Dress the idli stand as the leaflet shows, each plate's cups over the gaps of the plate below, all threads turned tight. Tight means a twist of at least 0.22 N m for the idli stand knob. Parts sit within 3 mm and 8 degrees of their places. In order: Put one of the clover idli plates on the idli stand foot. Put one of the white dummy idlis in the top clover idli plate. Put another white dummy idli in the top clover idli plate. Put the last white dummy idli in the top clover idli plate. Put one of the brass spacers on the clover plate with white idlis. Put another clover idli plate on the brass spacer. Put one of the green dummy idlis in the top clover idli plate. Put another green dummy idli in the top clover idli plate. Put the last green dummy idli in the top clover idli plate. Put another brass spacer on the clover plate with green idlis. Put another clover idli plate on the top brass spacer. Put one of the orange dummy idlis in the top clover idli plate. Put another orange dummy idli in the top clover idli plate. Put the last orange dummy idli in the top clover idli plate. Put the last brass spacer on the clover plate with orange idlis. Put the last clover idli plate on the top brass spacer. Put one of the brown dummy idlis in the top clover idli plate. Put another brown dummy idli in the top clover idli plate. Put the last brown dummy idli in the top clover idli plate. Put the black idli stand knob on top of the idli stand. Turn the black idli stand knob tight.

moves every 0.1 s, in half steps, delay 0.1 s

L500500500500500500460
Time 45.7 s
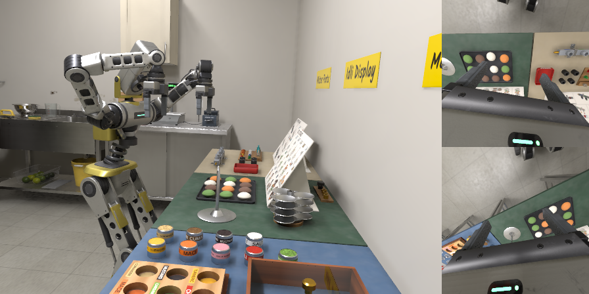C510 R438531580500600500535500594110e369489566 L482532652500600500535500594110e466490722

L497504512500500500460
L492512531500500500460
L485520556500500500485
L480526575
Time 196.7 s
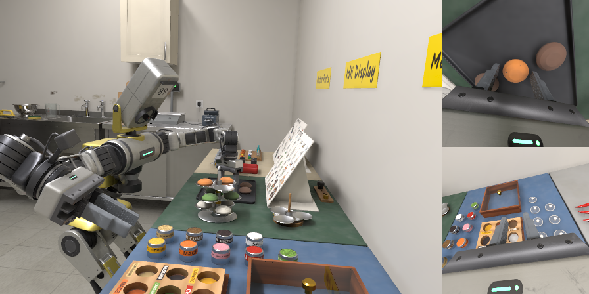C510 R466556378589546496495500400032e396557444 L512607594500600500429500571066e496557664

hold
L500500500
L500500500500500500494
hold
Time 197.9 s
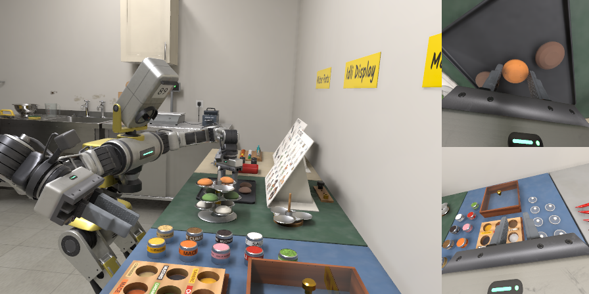C510 R466556378589546496495500400032e396557444 L512604594500600500429500571053e496557665

L506422460
L509422440
L510428428
L509436420500496500500e519454418
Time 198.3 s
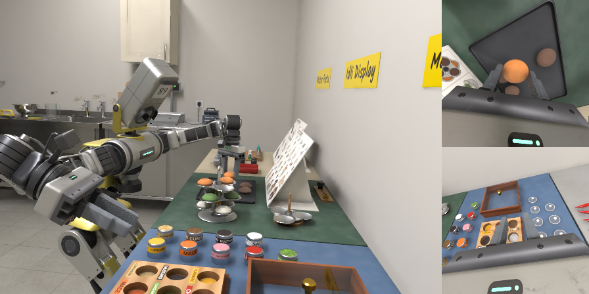C510 R466556378589546495495500400032e396557444 L514586582500600500429500571053e501548651

L503442416500492500500e507438419
L495450410498484499500e499440415
L487456408498476499500
L485460407500472500500
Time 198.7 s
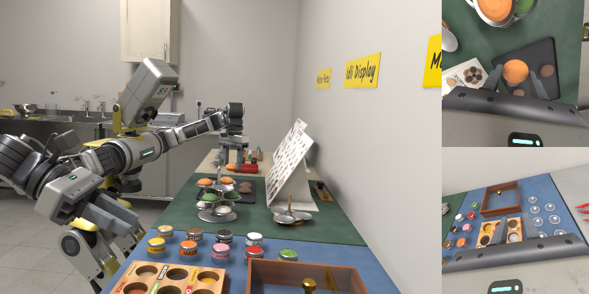C510 R466556378589546495495500400032e396557444 L514575565500600500423500564053e502538637

L484460405500472500500
L484460405498472499500
L484462405499472498500
L484462405501472498500
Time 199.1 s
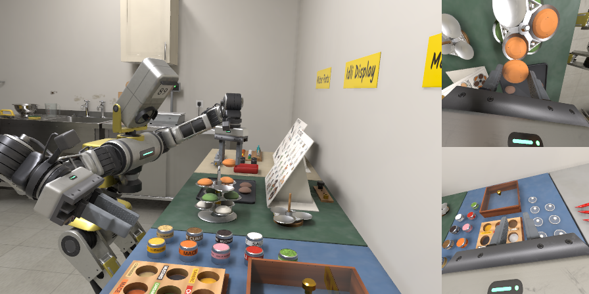C510 R466556378589546495495500400032e396557444 L510567545499600500411499546053e500531616

L483464407500472500500
L484474409498470499500
L486496418498470499500
L491540446498472499500
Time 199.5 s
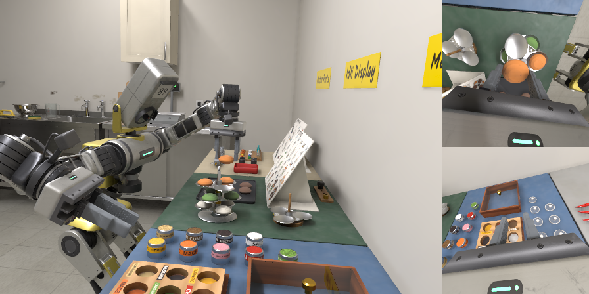C510 R466556378589546495495500400032e396557444 L507560524499600501403499525053e490528593

L498580477500476500500
L503588497500486500500
L502574501498492499500
L500552500
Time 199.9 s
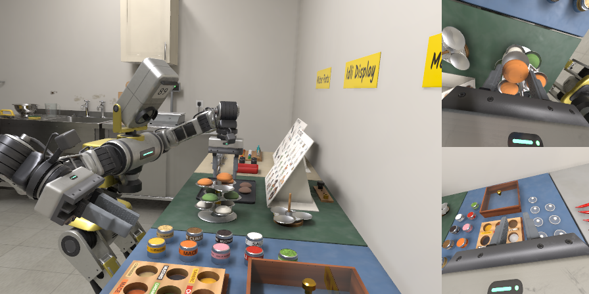C510 R466556378589546496495500400032e396557444 L506577519500600500400500510053e492535589

L500532500500500500500
L500514500
hold
hold
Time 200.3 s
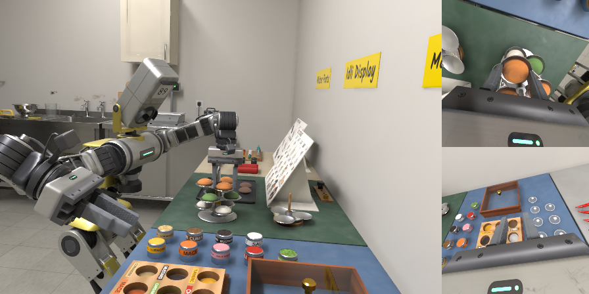C510 R466556378589546496495500400032e396557444 L506582519500600500400500510053e493537590

L500500500500500500513
hold
hold
hold
L500496500
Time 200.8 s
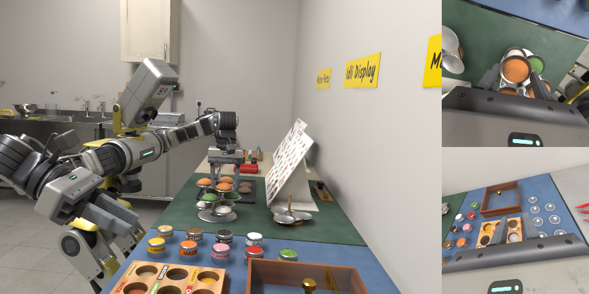C510 R466556378589546496495500400032e396557444 L506582519500600500400500510066e493537590

L499480502
L498464506
L496464530e503472530
L493472558
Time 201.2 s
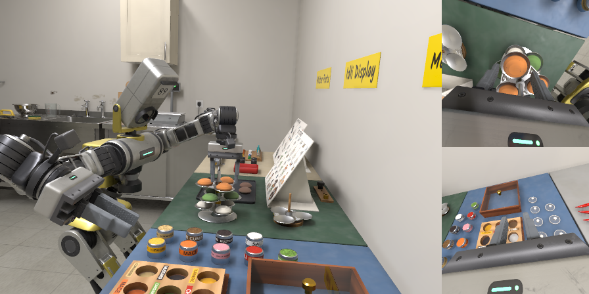C510 R466556378589546496495500400032e396557444 L506577520500600500400500510066e493535590

L493482581
L497494590
L503500592
L507500591
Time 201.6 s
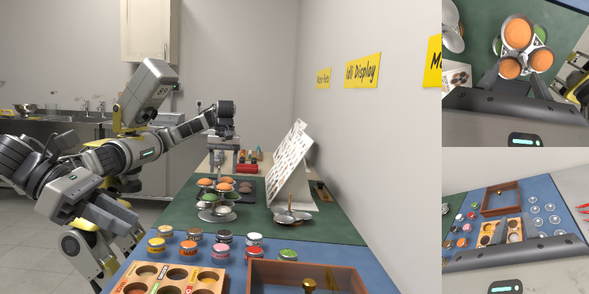C510 R466556378589546496495500400032e396557444 L505574538500600500400500510066e497531607

L513500584
L516500574
L514500557
L511500538
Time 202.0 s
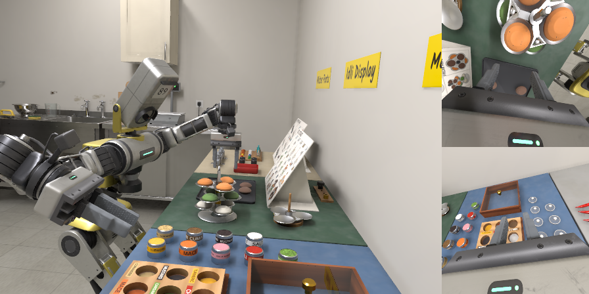C510 R466556378589546496495500400032e396557444 L507574556500600500400500510066e500532625

L506502518
hold
L500500500
hold
R500498500 L500498500
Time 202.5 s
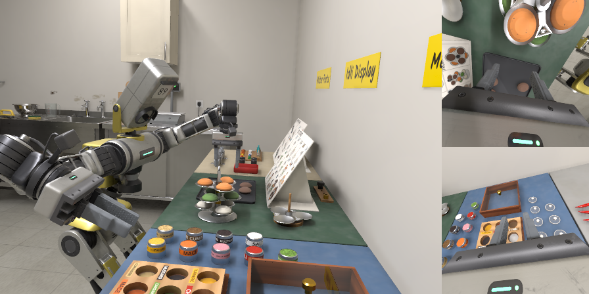C510 R466556378589546496495500400032e396557444 L508574559500600500400500510066e501533630

R500490500e500488500 L500490500e498484501
R500474500e500472500 L500474500e498468501
R500458500e502460501 L500458500e500460500
R500452500e504454501 L500452500e501456498
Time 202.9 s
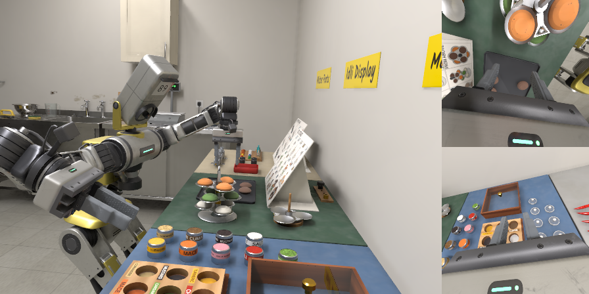C510 R466551378589546495495500400032e396551444 L508568559500600500400500510066e500527630

R502452501e504452501 L500452500e498454499
R502456501e502456501 L500456500e498458499
R500468500e498466499 L500468500e502464501
R500486500e494480500 L500486500e504478501
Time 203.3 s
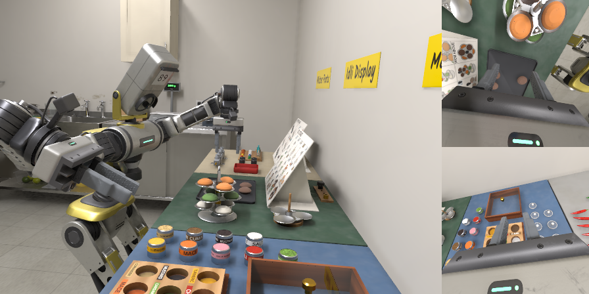C510 R466542378589546496495500400032e396544444 L508559559500600500400500510066e500519630

L500498500
hold
hold
hold
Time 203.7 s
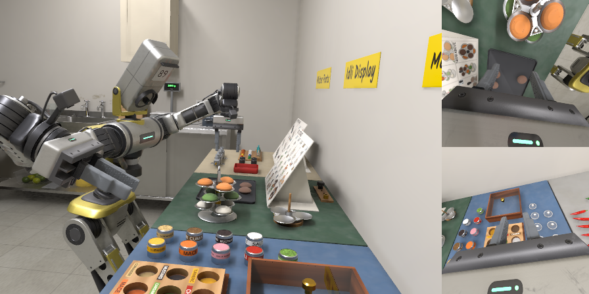C510 R466541378589546496495500400032e395541444 L508559559500600500400500510066e500517630

hold
B500500504
B500500510
B500500518
B500500526
